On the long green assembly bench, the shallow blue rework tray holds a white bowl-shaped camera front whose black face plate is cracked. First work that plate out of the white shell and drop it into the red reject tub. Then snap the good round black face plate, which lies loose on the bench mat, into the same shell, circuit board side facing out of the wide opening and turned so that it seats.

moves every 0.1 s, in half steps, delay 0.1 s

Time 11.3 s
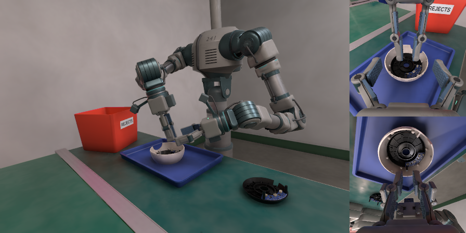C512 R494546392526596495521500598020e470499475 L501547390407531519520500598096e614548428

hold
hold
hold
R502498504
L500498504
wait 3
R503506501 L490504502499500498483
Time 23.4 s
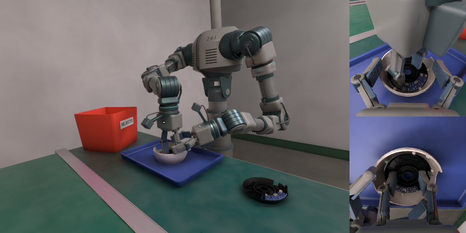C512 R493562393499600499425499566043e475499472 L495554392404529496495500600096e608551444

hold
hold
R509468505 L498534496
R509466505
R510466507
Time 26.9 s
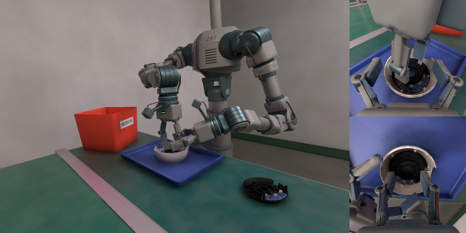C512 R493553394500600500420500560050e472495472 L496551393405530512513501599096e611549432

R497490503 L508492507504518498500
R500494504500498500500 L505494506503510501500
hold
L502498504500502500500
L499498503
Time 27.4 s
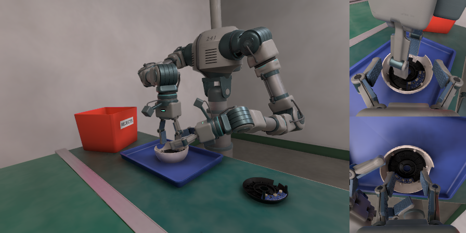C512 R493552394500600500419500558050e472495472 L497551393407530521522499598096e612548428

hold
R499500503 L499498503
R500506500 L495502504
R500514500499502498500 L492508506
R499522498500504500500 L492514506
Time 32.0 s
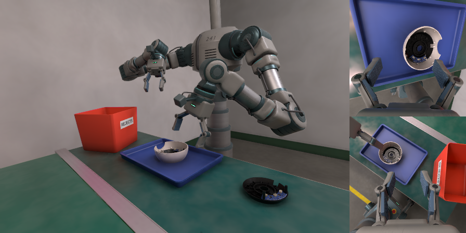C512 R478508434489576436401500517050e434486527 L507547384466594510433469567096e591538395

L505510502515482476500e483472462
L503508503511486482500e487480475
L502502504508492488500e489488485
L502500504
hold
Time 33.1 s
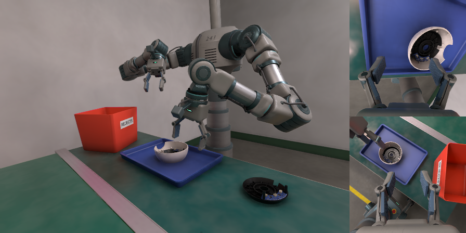C512 R479508434489576436401500517050e434486527 L508549384479596516421474556067e589533389

L501498502500502500460
L500496504498500501460
hold
L501496502500500500500
L501498502
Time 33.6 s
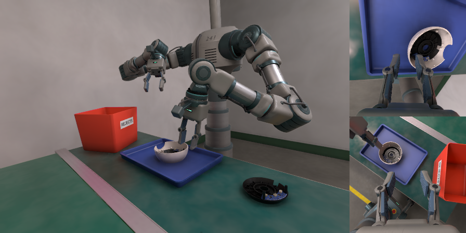C512 R479508434489576436401500517050e434486527 L508549384479596516422474556016e589533389

hold
hold
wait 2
Le504490489
L499500503
L497508503e505490487
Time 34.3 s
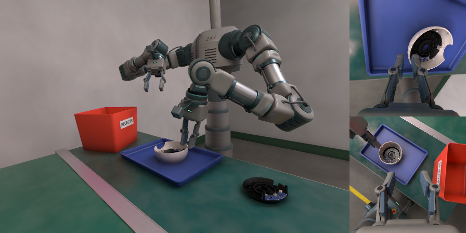C512 R479508434489576436401500517050e434486527 L508550384479596516422474556016e590532388

L494514507500502500500e506490489
L494518507e505492491
L494520507e505494496
L496520506e505494496
L498514505e503496497
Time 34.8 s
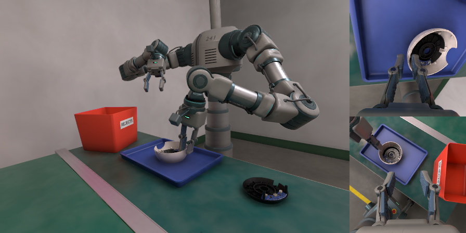C512 R479508434489576436401500517050e434486527 L506555386480596517422474557016e592530386

L498510505
hold
L499500503
hold
hold
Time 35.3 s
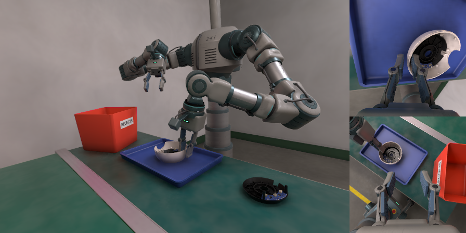C512 R479508434489576436401500517050e434486527 L505557386479596517422474557016e592530386

hold
L501496502500500500484
hold
hold
hold
hold
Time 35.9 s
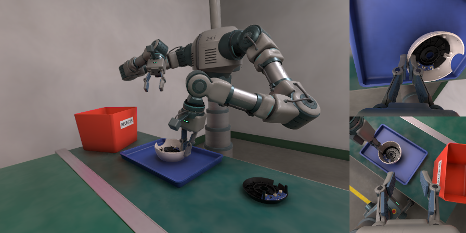C512 R479508434489576436401500517050e434486527 L506557386479596517422474557003e592530386

hold
L502492504
L502488504e500490489
L501480502e499478478
L500470500e498476477
L501468502e494482483
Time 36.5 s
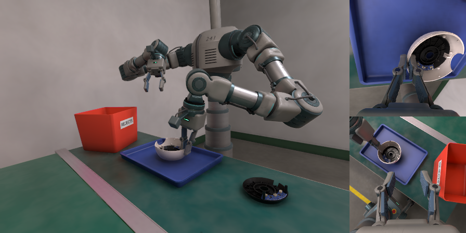C512 R479508434489576436401500517050e434486527 L506555386480597516422474557003e592527383

L501476502e496484486
L499484503e497488488
hold
hold
hold
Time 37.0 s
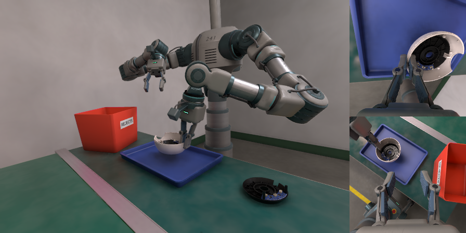C512 R479508434489576436401500517050e434486527 L505551386480596517422474557003e592524380

L499498503499502503500
L496498502498506505500
L491498500496512511500
L488500497496518515500
L482500495493522519500
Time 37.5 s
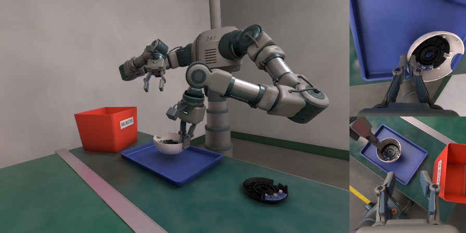C512 R479508434489576436401500517050e434486527 L504551386475596516428471563003e594524380

L478500495493526523500
L474498496492528526500
L474498496490530526500
L474496496487528525500
L475494498486528526500
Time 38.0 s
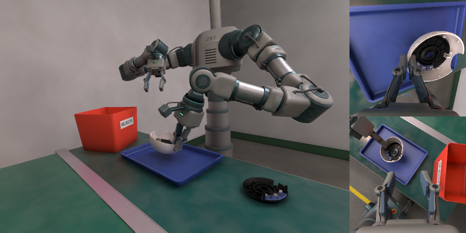C512 R479508434489576436401500517050e434486527 L497552384460590517454464581003e596524381

L473494499486528526500
L473492499486528526500
L474490501483526525500
L474488501481526526500
L473488503481524526500
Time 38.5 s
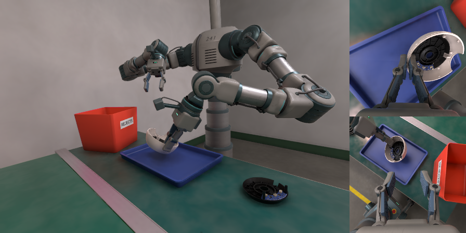C512 R479508434489576436401500517050e434486527 L490551383444581517484470594003e598524382

L475488503481524526500
L476486504479524527500
L476484504478522525500
L476484506478522525500
L476484506477522526500
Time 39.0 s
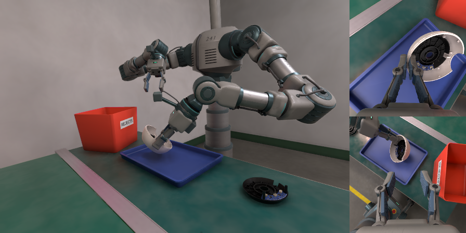C512 R479508434489576436401500517050e434486527 L483548383430569516511488599003e599525383

L479482507475520527500
L482482508475518527500
L482482508474518525500
L482480508474516525500
L483482510472516526500
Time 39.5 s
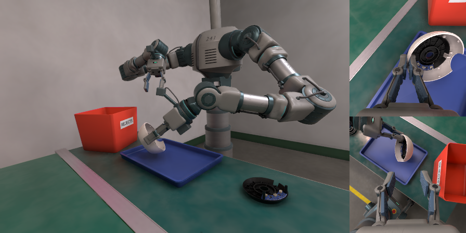C512 R479508434489576436401500517050e434486527 L477544384418555515529517594003e601526384

L486484513471516524500
L487484515471514524500
L487482515471512524500
L489482514470510525500
L489486514470510525500
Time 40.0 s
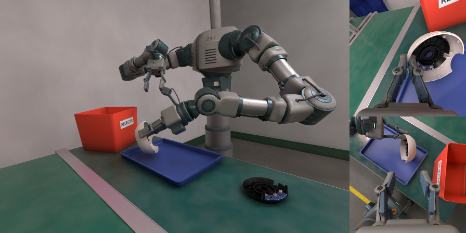C512 R479508434489576436401500517050e434486527 L473540387409539513533548581003e602527385

L491488515470510525500
L492488517470508525500
L495488518468506526500
L497490517467506524500
L499492518469504523500
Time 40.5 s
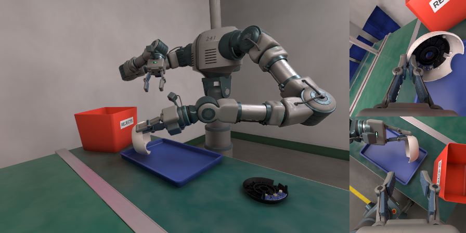C512 R479508434489576436401500517050e434486527 L471538390403521511523577560003e604528387

L502494519467502524500
L505496520467502524500
L506496519467500524500
L508500518468500521500
L510500517470498520500
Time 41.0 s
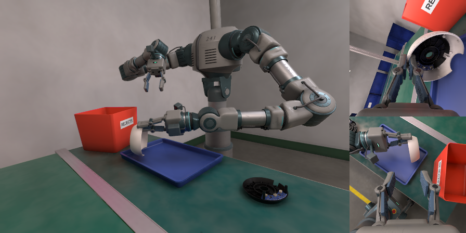C512 R479508434489576436401500517050e434486527 L472537395400503509506594533003e606530389

L509498516473498519500
L507500515480498514500
L504500509484498509500
L503500507490500507500
hold
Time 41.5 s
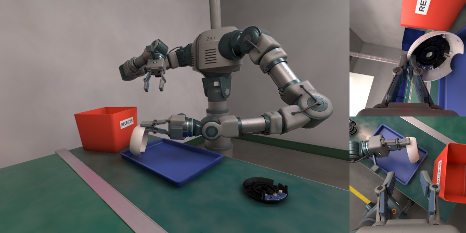C512 R479508434489576436401500517050e434486527 L474538397401492508493599513003e607532392

hold
L501496502
hold
R501498502500500500460
R500502500500498500460 L501498502
R502510499497498499460 L501500502
